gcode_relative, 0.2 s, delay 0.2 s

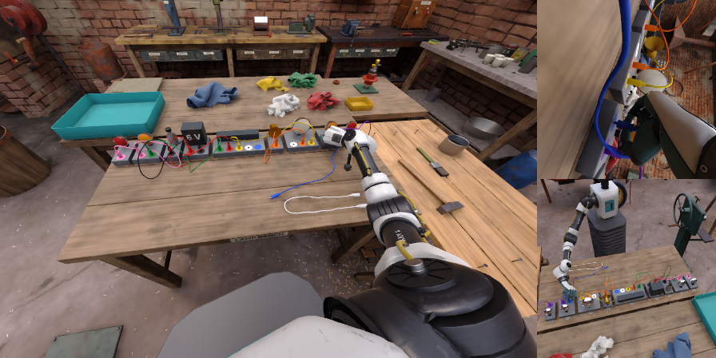R 627 -602 852, 68 -55 -49, 64 76 3, 2, tips 17 34 106, 18 57 108, 6 45 62, -10 43 56, -22 42 51. Base. Camera 99 -36 1391, 57 -27 -77, -39 -92 3

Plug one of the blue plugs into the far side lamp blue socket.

G91 G1 X-0.1 Y0.1 Z-3.2 A0.0 B0.0 C0.0 S0.2
M100 (thumb) 0.1 1.5 -1.0
M100 (index) 1.0 -1.6 -2.4
